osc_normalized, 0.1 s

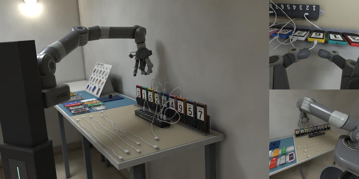R 728 -252 256, -5 -17 -98, 58 79 -17, 19, tips 0 -22 158, 30 124 157, 0 20 160, -30 124 157. Base. Camera -991 -1081 537, 86 47 -19, 46 -88 -7

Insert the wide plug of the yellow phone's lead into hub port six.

[-0.043, -0.001, 0.010, 0.000, 0.000, 0.000, 0.75, 0.000, 0.000, 0.000, 0.000, 0.000, 0.000, 0.000, 0.000, 0.000, 0.000, 0.000, 0.000, 0.000, 0.000, 0.000]
